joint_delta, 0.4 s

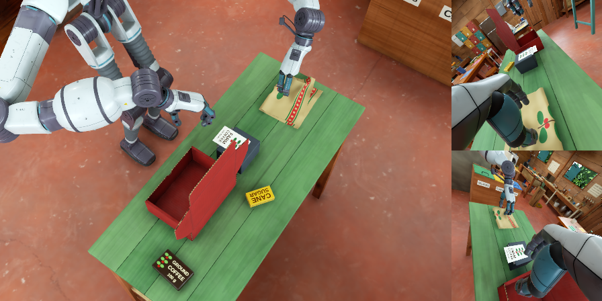R joints 60 70 -39 126 77 -64 3, 578 -263 250, 1 0 -100, 71 70 1, 61, tips 22 17 154, 30 98 154, 6 98 154. L joints 94 52 -95 95 105 -44 -45, 693 170 79, 1 -1 -100, -24 97 -1, 61, tips 22 -18 153, 30 -98 155, 5 -99 154. Torso joints 506. Base. Camera 1159 -896 1565, -28 40 -87, 81 58 0

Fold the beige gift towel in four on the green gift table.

R500499500499500499499500t500500500 L485488513471528483445497t500498500i500502500m500502500 B500500500
